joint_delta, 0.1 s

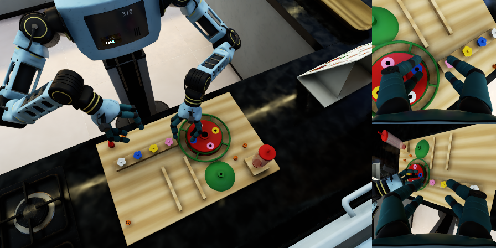R joints 50 45 -36 128 -109 88 -29, 453 -92 234, 37 47 -80, 13 -88 -46, 46, tips 19 -31 131, 19 31 131, -19 31 131, -19 -31 131. L joints 34 39 -44 119 -130 78 -64, 477 77 90, 37 -40 -84, -53 -83 17, 46, tips 19 31 131, 19 -31 131, -19 -31 131, -19 31 131. Torso joints 794. Base. Camera 805 -77 880, -41 20 -89, 42 91 1

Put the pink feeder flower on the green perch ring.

R498539549512558518484501t500500500i500500500m500500500r500500500 L544439434469468519432501t500500500i500500500m500500500r500500500 B500500500
